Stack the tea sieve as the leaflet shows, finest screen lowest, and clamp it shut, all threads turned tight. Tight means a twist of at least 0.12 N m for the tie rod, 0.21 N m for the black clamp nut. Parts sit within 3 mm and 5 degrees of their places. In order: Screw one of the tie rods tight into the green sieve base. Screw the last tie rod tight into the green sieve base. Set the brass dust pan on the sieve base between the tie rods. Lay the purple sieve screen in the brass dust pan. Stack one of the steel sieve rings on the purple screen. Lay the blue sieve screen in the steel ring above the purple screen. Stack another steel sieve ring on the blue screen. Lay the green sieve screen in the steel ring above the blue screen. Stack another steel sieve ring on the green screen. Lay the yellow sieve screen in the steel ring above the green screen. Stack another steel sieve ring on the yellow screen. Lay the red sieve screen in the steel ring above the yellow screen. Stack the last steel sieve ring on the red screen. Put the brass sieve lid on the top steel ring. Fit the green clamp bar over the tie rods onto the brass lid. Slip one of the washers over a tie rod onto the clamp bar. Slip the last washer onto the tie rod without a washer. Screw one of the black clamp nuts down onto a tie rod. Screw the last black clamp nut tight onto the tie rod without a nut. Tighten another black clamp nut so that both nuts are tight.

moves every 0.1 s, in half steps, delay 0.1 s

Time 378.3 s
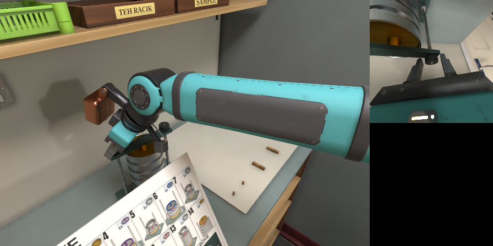C534 R448587356441579518471501404044

hold
hold
hold
R504496499500502500477
hold
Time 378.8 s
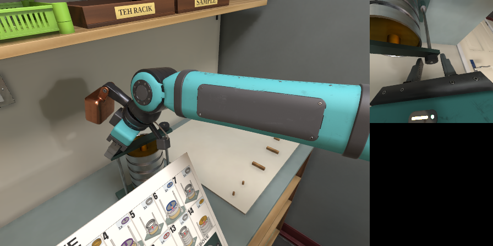C534 R448587356441579516474500403044

hold
hold
R504496499500504500500
R504496501500518500500
R504496501500538500500
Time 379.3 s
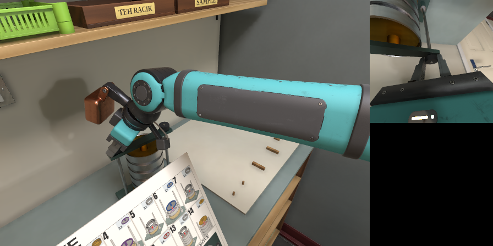C534 R448587356441579517473500404030

R504498501500558500500
R505498502500574500500
R505498502500582500500
R504498502500588500500
